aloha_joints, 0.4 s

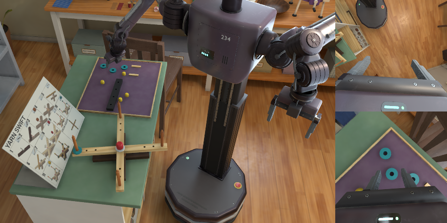R joints 95 133 -143 89 -26 -25 -35, 0 -695 884, -10 -44 -89, -98 22 1, 53. L joints 15 140 3 124 -74 51 126, 330 359 1329, 0 0 -100, 0 100 0, 110. Torso joints 891. Base. Camera 1098 418 2084, -58 -38 -72, -56 83 1
[0.258, 2.439, 0.058, 2.167, -1.291, 0.889, 2.206, 1.00, 1.658, 2.318, -2.487, 1.546, -0.460, -0.442, -0.605, 0.48, 0.891, 0.000, 0.000, 0.000]

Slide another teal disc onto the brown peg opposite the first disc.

[0.258, 2.441, 0.060, 2.165, -1.293, 0.892, 2.204, 1.00, 1.707, 2.314, -2.541, 1.506, -0.427, -0.435, -0.624, 0.48, 0.890, 0.000, 0.000, 0.000]
